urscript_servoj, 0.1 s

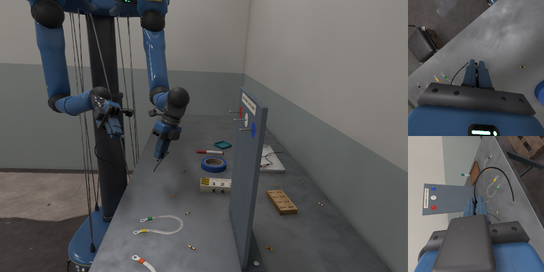R joints -29 -6 116 -29 -47 96, 559 -46 225, 92 10 -37, -30 -43 -85, 9. L joints -5 20 88 19 -107 33, 545 103 121, -2 -32 -95, -38 88 -28, 9. Torso joints 785. Base. Camera 1400 -149 520, -84 42 -34, 44 90 5
servoj([-0.4977, -0.1024, 2.0222, -0.5071, -0.8259, 1.6731]) # right
rq_move(231) # right
servoj([-0.0904, 0.3480, 1.5353, 0.3373, -1.8629, 0.5814]) # left
rq_move(231) # left
set_torso([0.785])
set_base([0.000, 0.000, 0.0000])

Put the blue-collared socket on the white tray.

servoj([-0.5174, -0.0474, 1.9297, -0.5383, -0.7410, 1.7656]) # right
rq_move(255) # right
servoj([-0.0015, 0.3572, 1.5116, 0.5475, -1.8256, 0.8810]) # left
rq_move(255) # left
set_base([0.000, 0.000, 0.0001])
